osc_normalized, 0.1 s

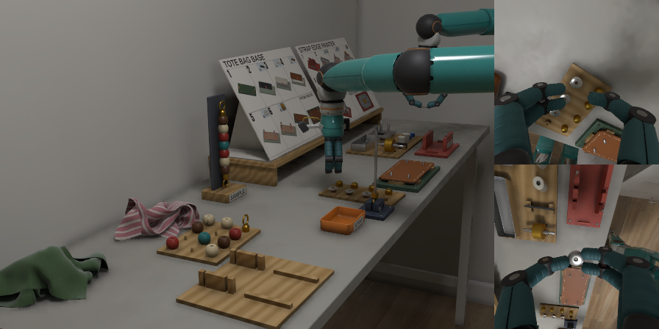R 399 -335 156, 0 1 -100, -100 1 0, 15, tips 0 -18 130, 12 14 131, -12 14 131. L 587 77 63, 0 0 -100, 29 -96 0, 29, tips 0 24 130, 12 -22 130, -12 -22 130. Base. Camera 273 1489 484, 34 -90 -27, -94 -35 -3

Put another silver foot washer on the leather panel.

[0.000, 0.000, 0.000, 0.000, 0.000, 0.000, 1.00, 0.000, 0.000, 0.000, 0.000, 0.000, 0.000, 0.000, 0.000, 0.000, 0.000, 0.002, -0.010, 0.000, 0.000, 0.000, 0.54, 0.000, 0.000, 0.000, 0.000, 0.000, 0.000, 0.000, 0.000, 0.000, 0.000, 0.000, 0.000]
